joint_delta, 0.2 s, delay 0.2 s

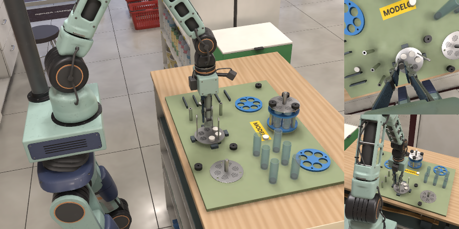R joints -11 28 -10 123 10 29 -4, 434 14 66, 1 0 -100, -4 -100 0, 18. Torso joints 438. Base. Camera 148 -1032 832, 13 82 -56, 98 -20 -7

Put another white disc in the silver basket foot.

R505523508504506470496492 B500500500
